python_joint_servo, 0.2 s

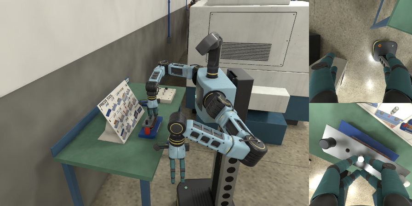R joints 90 40 -94 117 -93 88 -28, 398 -107 976, 1 -3 -100, 26 -97 3, 11, tips 19 -13 131, 19 15 131, -19 6 129, -19 -7 129. L joints 121 109 -99 119 -89 113 -79, 299 481 1081, 0 0 -100, 0 -100 0, 112, tips 19 66 131, 19 -66 131, -19 -66 131, -19 66 131. Torso joints 730. Base. Camera 379 1137 1738, 0 -88 -47, -100 1 -3
right.servo_j([1.575, 0.702, -1.646, 2.042, -1.616, 1.528, -0.489])
right.gripper.move(0.011)
right.move_thumb(0.019, -0.013, 0.131)
right.move_index(0.019, 0.015, 0.131)
right.move_middle(-0.019, 0.006, 0.129)
right.move_ring(-0.019, -0.007, 0.129)
left.servo_j([2.116, 1.907, -1.722, 2.075, -1.548, 1.975, -1.385])
left.gripper.move(0.112)
left.move_thumb(0.019, 0.066, 0.131)
left.move_index(0.019, -0.066, 0.131)
left.move_middle(-0.019, -0.066, 0.131)
left.move_ring(-0.019, 0.066, 0.131)
torso.move(0.730)
base.move(0.000, 0.000, 0.000)

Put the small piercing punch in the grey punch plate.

right.servo_j([1.584, 0.710, -1.639, 2.048, -1.604, 1.537, -0.492])
right.gripper.move(0.021)
right.move_thumb(0.019, -0.020, 0.131)
right.move_index(0.019, 0.022, 0.131)
right.move_middle(-0.019, 0.014, 0.130)
right.move_ring(-0.019, -0.015, 0.129)
